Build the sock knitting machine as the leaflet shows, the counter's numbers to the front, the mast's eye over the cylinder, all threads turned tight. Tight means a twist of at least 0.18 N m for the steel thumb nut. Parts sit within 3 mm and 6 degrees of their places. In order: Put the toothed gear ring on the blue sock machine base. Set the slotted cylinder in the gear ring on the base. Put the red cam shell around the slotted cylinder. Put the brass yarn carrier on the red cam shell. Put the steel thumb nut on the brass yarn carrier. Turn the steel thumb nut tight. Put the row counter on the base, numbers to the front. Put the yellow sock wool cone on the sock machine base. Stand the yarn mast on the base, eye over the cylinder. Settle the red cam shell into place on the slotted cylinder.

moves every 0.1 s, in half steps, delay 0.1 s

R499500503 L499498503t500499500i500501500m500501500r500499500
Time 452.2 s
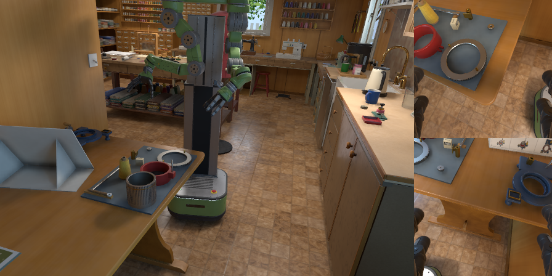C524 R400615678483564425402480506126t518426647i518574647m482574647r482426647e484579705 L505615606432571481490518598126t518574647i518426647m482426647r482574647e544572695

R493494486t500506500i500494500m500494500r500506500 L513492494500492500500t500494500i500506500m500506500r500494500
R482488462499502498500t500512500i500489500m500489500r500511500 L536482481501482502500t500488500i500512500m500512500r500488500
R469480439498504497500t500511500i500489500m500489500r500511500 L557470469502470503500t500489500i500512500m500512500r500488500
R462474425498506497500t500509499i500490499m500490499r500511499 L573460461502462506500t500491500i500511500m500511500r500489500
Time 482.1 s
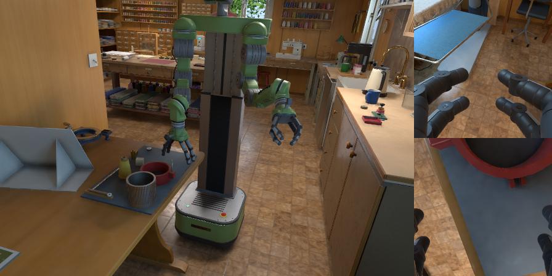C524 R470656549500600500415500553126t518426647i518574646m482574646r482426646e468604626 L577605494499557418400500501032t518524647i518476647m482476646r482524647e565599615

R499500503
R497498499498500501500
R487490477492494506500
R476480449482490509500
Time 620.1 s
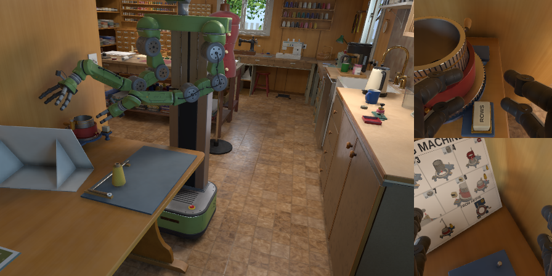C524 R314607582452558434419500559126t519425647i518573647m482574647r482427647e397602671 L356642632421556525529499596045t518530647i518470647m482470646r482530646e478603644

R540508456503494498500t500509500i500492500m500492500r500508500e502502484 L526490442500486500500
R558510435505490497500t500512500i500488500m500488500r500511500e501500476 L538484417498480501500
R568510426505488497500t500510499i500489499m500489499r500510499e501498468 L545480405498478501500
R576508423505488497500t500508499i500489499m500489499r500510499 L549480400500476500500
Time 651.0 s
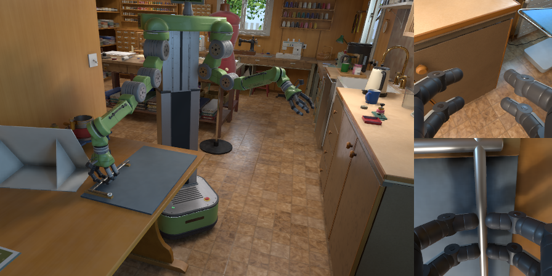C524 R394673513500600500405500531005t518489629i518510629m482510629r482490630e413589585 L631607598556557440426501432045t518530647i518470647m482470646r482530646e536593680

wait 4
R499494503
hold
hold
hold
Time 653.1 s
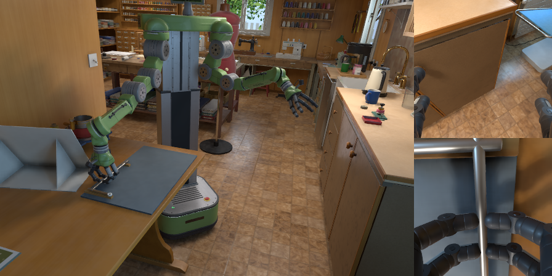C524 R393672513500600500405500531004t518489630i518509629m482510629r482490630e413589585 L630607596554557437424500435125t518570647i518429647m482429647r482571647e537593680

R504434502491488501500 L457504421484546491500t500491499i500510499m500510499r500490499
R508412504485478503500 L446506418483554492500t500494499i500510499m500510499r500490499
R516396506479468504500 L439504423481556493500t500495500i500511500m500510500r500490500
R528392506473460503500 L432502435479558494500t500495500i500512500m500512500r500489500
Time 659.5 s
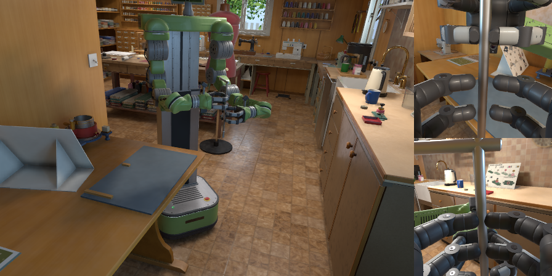C524 R525591571594500535535501406004t518489630i518509629m482510629r482490630e441605621 L522611570414499449449500586015t518516631i518485630m482486630r482514631e536607667

Lt500496500i500505500m500505500r500495500
Rm500488494r500514491 Lt500496500i500505500m500502500r500495500
Lt500496500i500499500m500499500r500500499
Lt500496500
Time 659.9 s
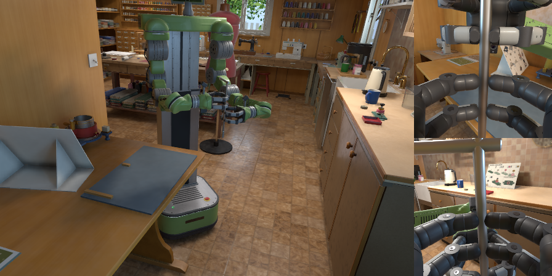C524 R525591571594500535535501406004t518489630i518509629m482510629r482490629e441605621 L522611570414499449449500586007t518512631i518489631m482489631r482511632e536607667

R499498503 Lt500499498i500505497m500506497r500494496
Lt500497496i500511494m500511494r500490495
Lt500495495i500514492m500514492r500487493
Li500512494r500488494
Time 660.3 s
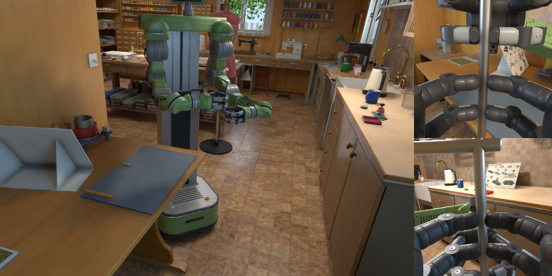C524 R525591571594500535535501406004t518489630i518509629m482510630r482490629e441605621 L522611570414499449449500586004t518510629i518490630m482490630r482510630e536607667

Lm500511494
hold
Lr500488493
Rt500506497i500491496m500490495r500511494 Lt500495497
Rt500502499i500496499m500496499r500505498
Rt500499500i500500499m500500501r500500501
Ri500501500m500501500r500499500
Rt500498499i500502499m500502499r500499499
Rt500498499i500502499m500502499r500498499
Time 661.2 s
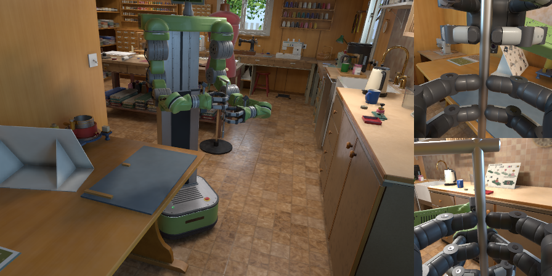C524 R525591571594500535535501406008t518487630i518511630m482512630r482488630e441605621 L522611570414499449449500586004t518510629i518491630m482490630r482510630e536607667

Rt500495500i500506500m500505500r500495500
R499500503t500491501i500510501m500510501r500489500
Rt500493501
Rr500494500
hold
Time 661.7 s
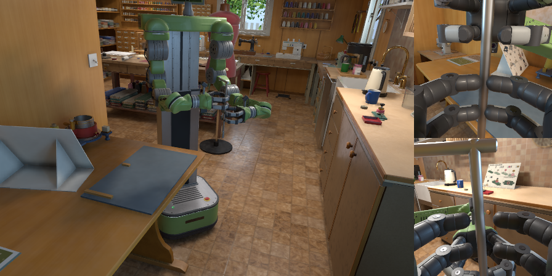C524 R525591571594500535535501406025t518479630i518519630m482520630r482479630e441605621 L521611570414499450450500586004t518510630i518491630m482490630r482510630e536607667

Ri500501500r500500501 Lt500495498i500510494r500487492
R497498502
R486498497
R471498493
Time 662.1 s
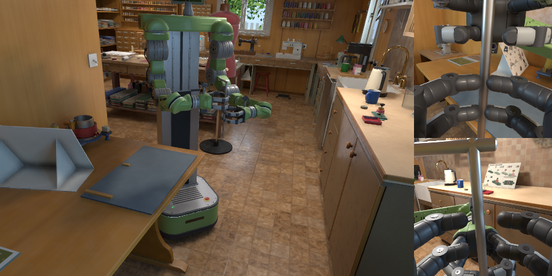C524 R525591571594500535535501406028t518478631i518521631m482522631r482477631e441605621 L522611570414499449449500586004t518510630i518491630m482490630r482510630e536607667

R455500487
R446498483
R447498482
R454498485
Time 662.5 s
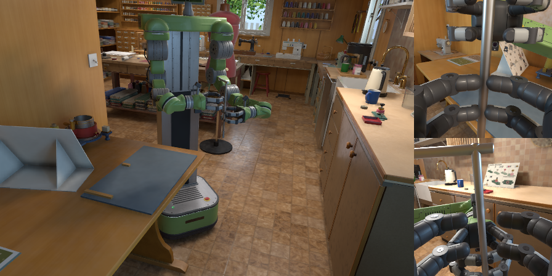C524 R517591569594500535535501406028t518478631i518522631m482522631r482478631e439605620 L522611570414499449449500586004t518510630i518491630m482490630r482510630e536607667

R473500492
hold
R499498503
hold
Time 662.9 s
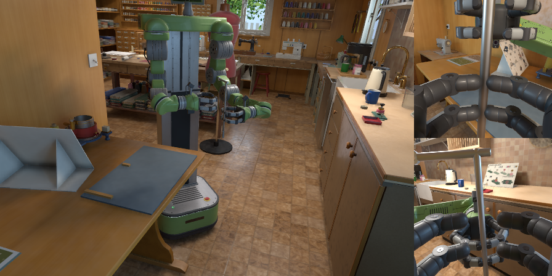C524 R511591566594500535535501406028t518478631i518522631m482522631r482478631e437605619 L521611570414499449449500586004t518510630i518491630m482490630r482510630e536607667

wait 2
B500500499
B500500494
B500500486
B500500477
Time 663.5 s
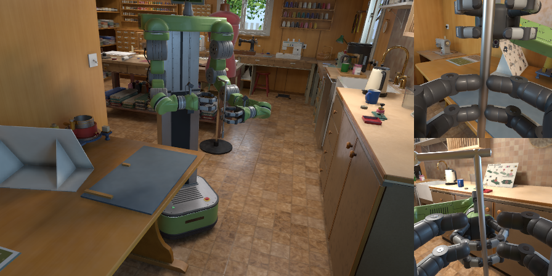C524 R510591566594500534534501406028t518478631i518522631m482522631r482478631e437605619 L520611569413499450450500587004t518510630i518491630m482490630r482510630e535607667

Lr500486491 B500500468
B500500460
B500500453
B500500446
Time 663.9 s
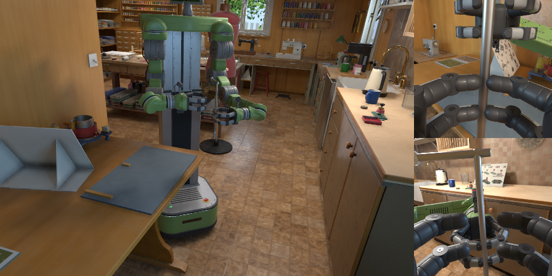C524 R498591562597500525525501403028t518478631i518522631m482522631r482478631e431605622 L508611564409499459459500591004t518510630i518491630m482490630r482510630e533607661

B500500439
B500500433
B500500428
B500500423
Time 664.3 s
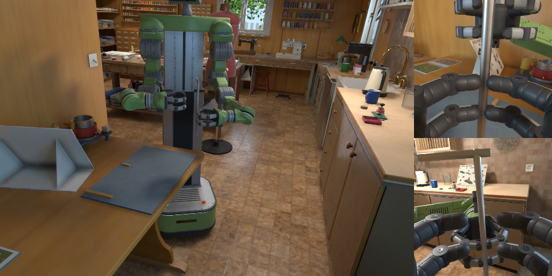C524 R475591559600500507507501400028t518478631i518522631m482522631r482478631e420605629 L486611559403499476476500597003t518510630i518491630m482490630r482510630e528607651

B500499419
B500499416
B500500414
B500500413
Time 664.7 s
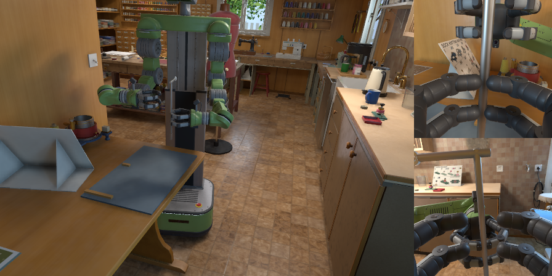C524 R444591561599500484484501401028t518478631i518522631m482522631r482478631e408605641 L455611558400499499499500600003t518510630i518491630m482490630r482509630e517607638

B500500412
B500500412
B500500413
B500500415
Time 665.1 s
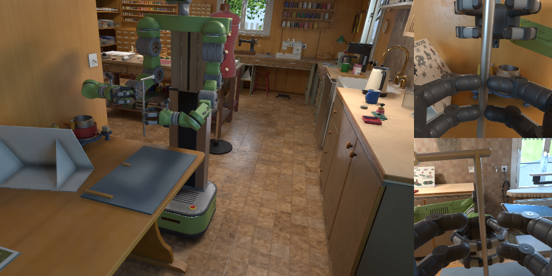C524 R413591570592500460460501408028t518478631i518522631m482522631r482478631e398605658 L423611566403499524524500597003t518510630i518491630m482490630r482509630e503607627

B500500418
B500500422
B500500426
Lt501496498m500510495r500486490 B500500430
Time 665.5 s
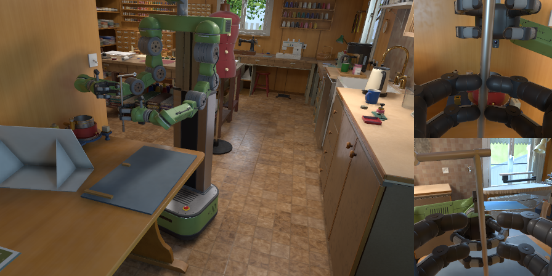C524 R387591586580500440440501420028t518478631i518522631m482522631r482478631e392605675 L395611579411499546546500589003t518510630i518491630m482490630r482509630e487607620

B500500436
B501500443
B500500450
B500500457
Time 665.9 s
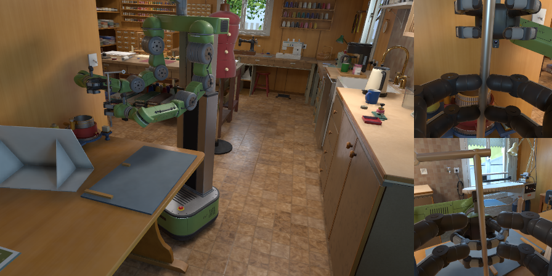C524 R370591602568500427427501432028t518478631i518522631m482522631r482478631e391605689 L377611594420499561561500580004t519510630i518491630m482490630r482509630e474607618

B500500464
B500500473
B500500481
B500500490
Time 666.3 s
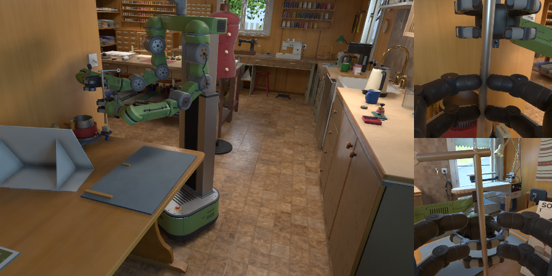C524 R362591611561500420420501439028t518478631i518522631m482522631r482478631e391605697 L368611603427499568568500573004t519510630i518491630m482490630r482509630e467607618

hold
hold
hold
hold
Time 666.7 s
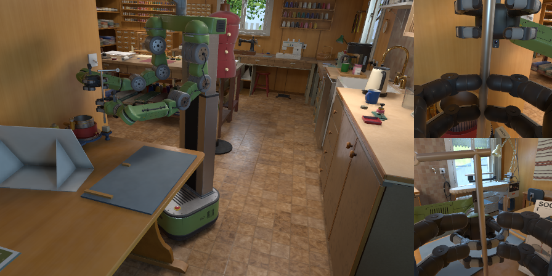C524 R361591612560500420420501440028t518478631i518522631m482522631r482478631e391605698 L367611604427499569569500573004t519510630i518491630m482490630r482509630e465607618

hold
R482504502505516504500 L480504492500490500500
R462510501512532507500 L455510479500480500500
R451512502516542509500 L432512471500474500500
R451512502516542509500 L421510464499468498500
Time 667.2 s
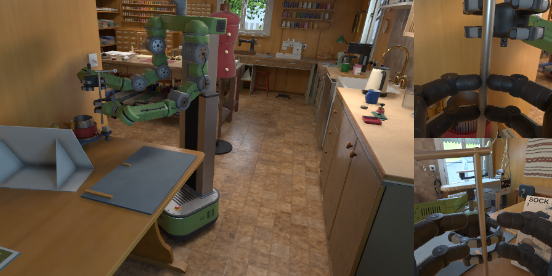C524 R357592612551504414414502449028t518478631i518522631m482522631r482478631e393605700 L363612602423499564564500577004t519510630i518491630m482490630r482509630e464608617

R449512503514544507500 L414508461499466498500
R451514502516544506500 L413508460499464498500
R451514502518544505500 L414510461499464498500
R452512501518544502500 L419518465499462498500
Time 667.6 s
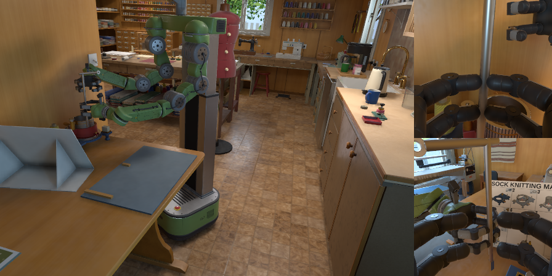C524 R346596612523516404403501477028t518478631i518522631m482522631r482478631e399607703 L345614593412500547547500588004t519510630i518491630m482490630r482509630e458607615

R452512501517544501500 L431528469500462500500
R454512499517544501500 L446538476500462500500
R452514501519544499500 L467540486499468498500
R455514501518544498500 L485538496499474498500
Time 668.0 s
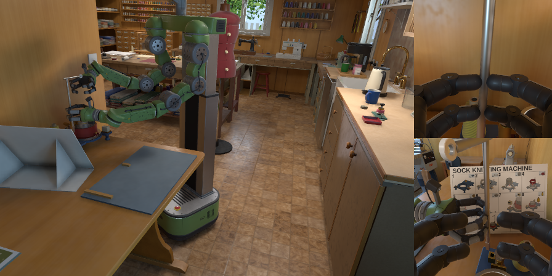C524 R334599612494529404400501507028t518478631i518522631m482522631r482478631e403607705 L330620586403500524524500597004t519510630i518491630m482490630r482509630e453608616

R455512501518544498500 L496524498
R455512501517544496500
R454512499517544493500 L503498501500498500500
R454514499516544492500
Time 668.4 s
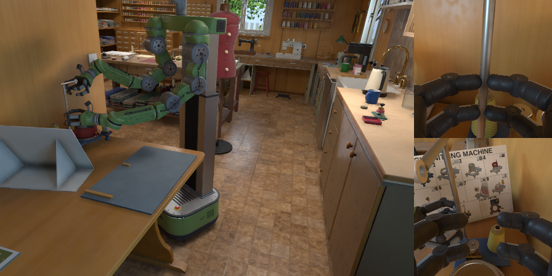C524 R324602612467541415407501536028t518478631i518522631m482522631r482478631e405605704 L328625585401500513513500599004t519510630i518491630m482490630r482509630e453611618

R453512502516544492500
R453512502514544493500
R458512502513542491500
R465510502511536491500
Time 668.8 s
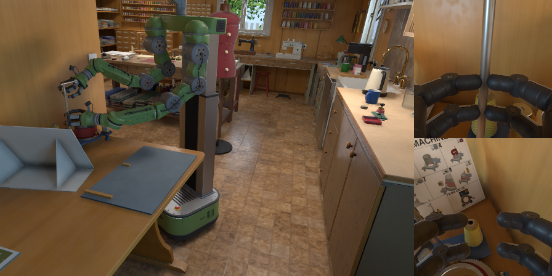C524 R313606613447552433422500562028t518478631i518522631m482522631r482478631e402602699 L328625585401501512512500599004t519510630i518491630m482490630r482509630e454611619

R479504502507522493500
R494500502503510498500
hold
hold
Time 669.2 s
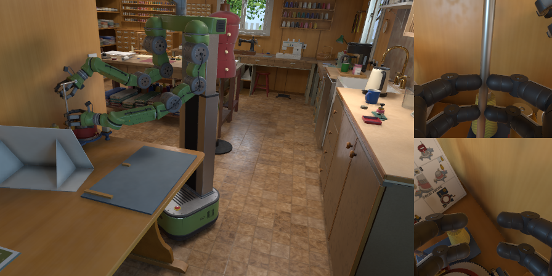C524 R307607613439558445433500575028t518478631i518522631m482522631r482478631e399600695 L328625585401501512512500599004t519510630i518491630m482490630r482509630e454611619

hold
Lt499496498i501510495r501486489
L502500499503500501500
L503504498504498499500
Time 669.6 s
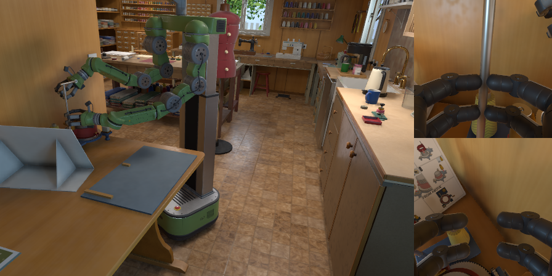C524 R307607613439557446434500575028t518478631i518522631m482522631r482478631e400600695 L328625585401501512512500599004t519510630i518491630m482490630r482509630e454611619

L504508499506498501500
R503498501 L507508500506498501500
L504506499
L502504499
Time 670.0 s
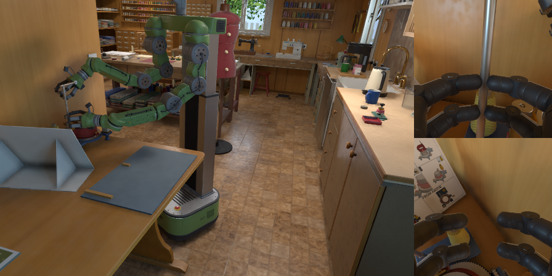C524 R307607613439557446434500575028t518478631i518522631m482522631r482478631e399600695 L328627584401500511511496599003t518511630i518491631m482490630r482509630e454611619

L498506501
L498506504
L498504504
L498504501
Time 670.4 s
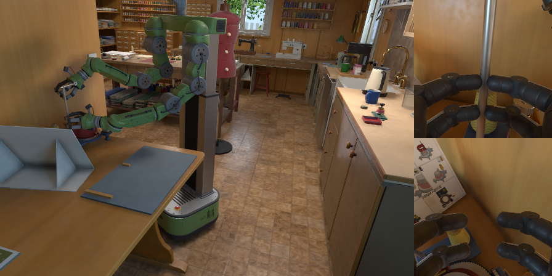C524 R307607613439557446434500575028t518478631i518522631m482522631r482478631e399600695 L328629584401500511511496599003t518511630i518491631m482490630r482509630e454612619

L498506501
L501510502
L504510502
L506510501m501510496
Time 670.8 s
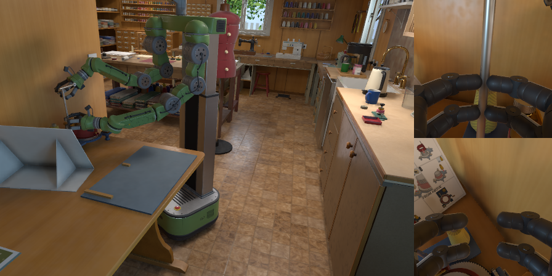C524 R307607613439557446434500575028t518478631i518522631m482522631r482478631e399600695 L327630584401500511511496599003t518511630i518491631m482490630r482509630e453612618

L504508502
L504508502
L504508502
L504510502
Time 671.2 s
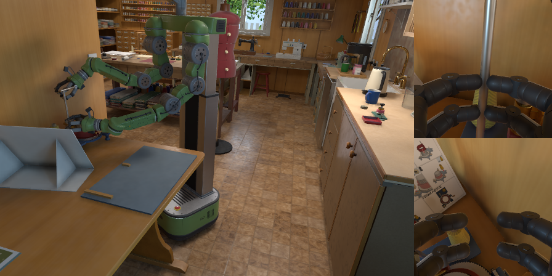C524 R307607613439557446434500575028t518478631i518522631m482522631r482478631e399600695 L328633585401500511511496599003t518511630i518491631m482490630r482509630e453613618

L504510502
L503508501
L503508501
L501510502
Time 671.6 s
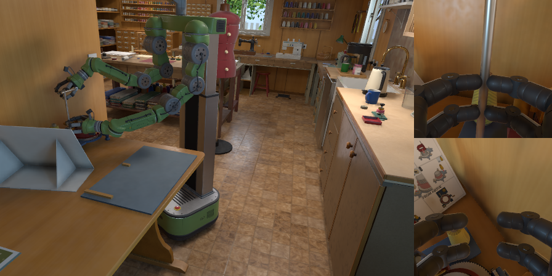C524 R307607613439557446434500575028t518478631i518522631m482522631r482478631e399600695 L328635585401500511511496599003t518511630i518491631m482490631r482509630e453614618

L501510502
L504510502502500499500
hold
L500500500500500500500
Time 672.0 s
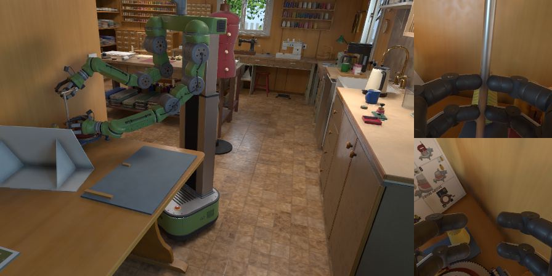C524 R308607613439557446434500575028t518478631i518522631m482522631r482478631e399600695 L328636585401499511511496599003t518511630i518491631m482490631r482509630e452614618

hold
L501500502
hold
hold
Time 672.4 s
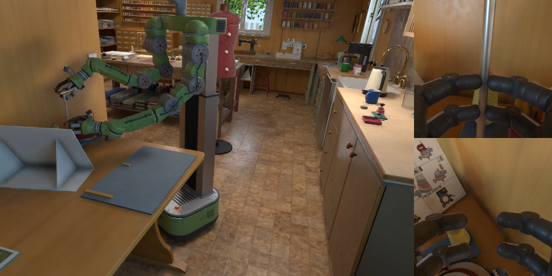C524 R307607613439557446434500575028t518478631i518522631m482522631r482478631e399600695 L327636585401499511511496599003t518511630i518491631m482490630r482509630e452614618

hold
Lt500497499i500508495m500508497r500487491
L503500501502500499500t500499500i500504498m500504499r500494497
Lt500501500i500499500m500500501r500501500
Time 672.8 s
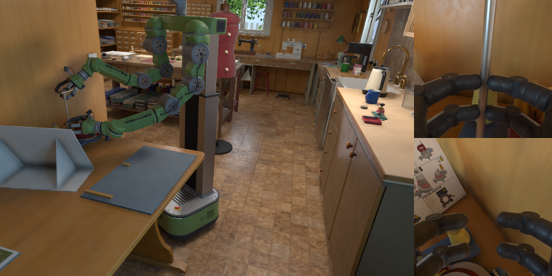C524 R307607613439557446434500575028t518478631i518522631m482522631r482478631e399600695 L328636585401499511511496599004t518511630i518491631m482490631r482509630e452614618

Lm500499500
Lt500502499i500498500m500498499r500502499
Lt500502500i500497500m500498499r500503500
L501496502t500505500i500494500m500495500r500505500
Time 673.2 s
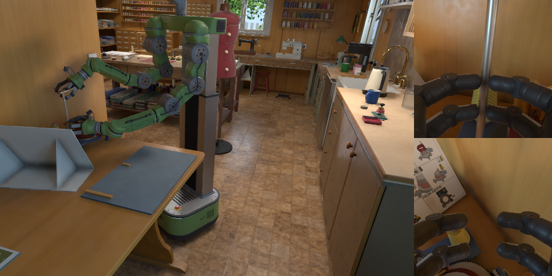C524 R307607613439557446434500575028t518478631i518522631m482522631r482478631e399600695 L328636585401500511511495599007t518513630i518490631m482488631r482511630e452614618

Lt500509501i500489500m500490500r500510501
Li500490500
Lt500505500
Lr500503500
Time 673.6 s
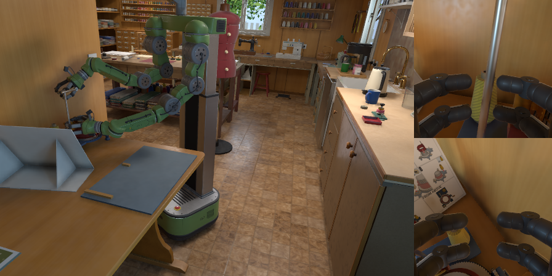C524 R307607613439557446434500575028t518478631i518522631m482522631r482478631e399600695 L328636585401500511511495599025t518521631i518480631m482479631r482520631e453614618

hold
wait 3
L514492500
L531486499
L548480497
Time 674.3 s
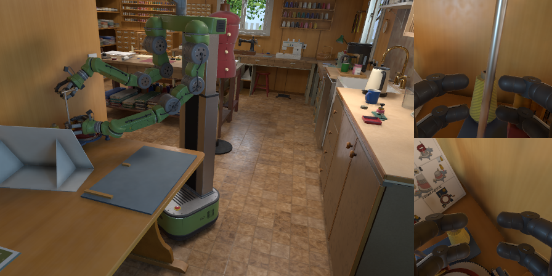C524 R307607613439557446434500575028t518478631i518522631m482522631r482478631e399600695 L328635585401500511511496599028t518522631i518478631m482478631r482522631e453614618

L559472494
L563470494
L562470492
L560472493
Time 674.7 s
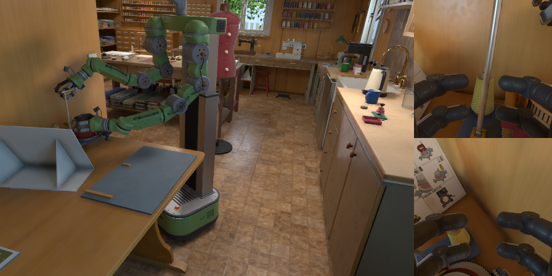C524 R307607613439557445434500575028t518478631i518522631m482522631r482478631e399600695 L339631584401500511511495599028t518522631i518478631m482478631r482522631e463615622

L560472493
L556474494
L548476497
L531484499
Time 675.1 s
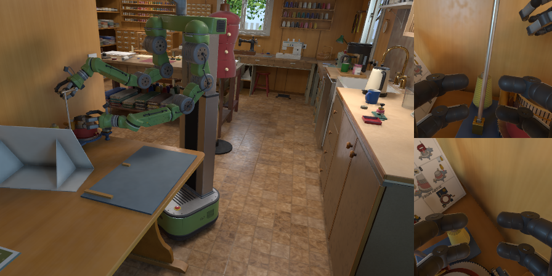C524 R307607613439557446434500575028t518478631i518522631m482522631r482478631e399600695 L351625582401500511511495599028t518522631i518478631m482478631r482522631e471615626

hold
hold
hold
L507518524498502501500
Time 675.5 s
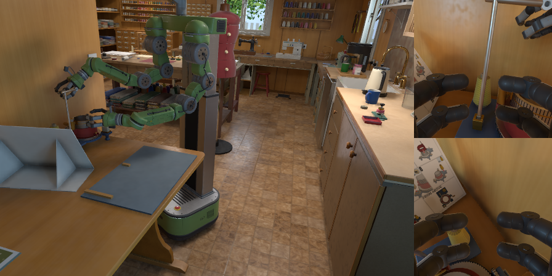C524 R307607613439557446434500575028t518478631i518522631m482522631r482478631e399600695 L355624582401500511511495599028t518522631i518478631m482478631r482522631e473615628

L514538550498506501500
L516556571497510499500
L514560579496512501500
L507564582497514502500
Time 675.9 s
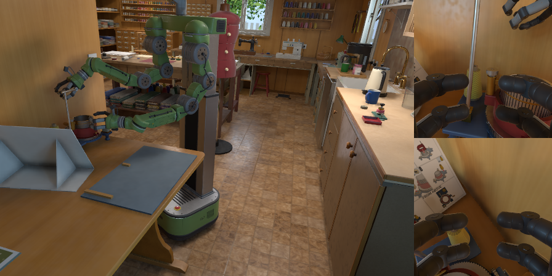C524 R307607613439557446434500575028t518478631i518522631m482522631r482478631e399600695 L357630590401500514514497599028t518522631i518478631m482478631r482522631e476617631

L498562580497514502500
L482550570496512501500
L472538559497510499500
L469522540
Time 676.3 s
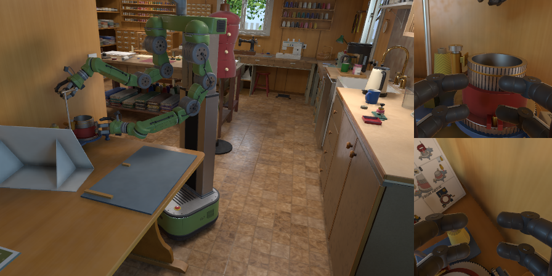C524 R307607613439557446434500575028t518478631i518522631m482522631r482478631e399600695 L356643606403500523523499597028t518522631i518478631m482478631r482522631e478620634

L472510523500504500500
L477502513
L484500508
L489498505
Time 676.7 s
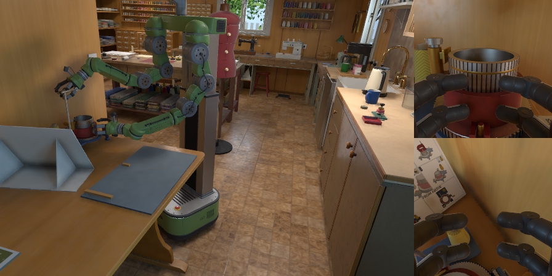C524 R307607613439557446434500575028t518478631i518522631m482522631r482478631e399600695 L350646612404500526526500596028t518522631i518478631m482478631r482522631e474621632

L492498503
L492498503
L492498503
hold
